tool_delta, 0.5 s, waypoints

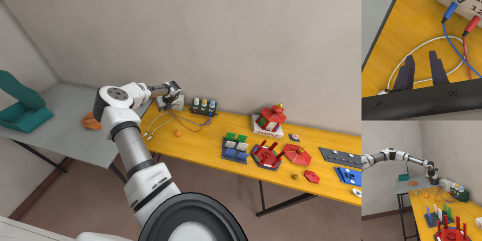R -122 572 642, -36 89 28, 84 19 50, 25. Camera 653, 0 72 69, 100 0 0

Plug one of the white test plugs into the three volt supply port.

R467469491527493429501
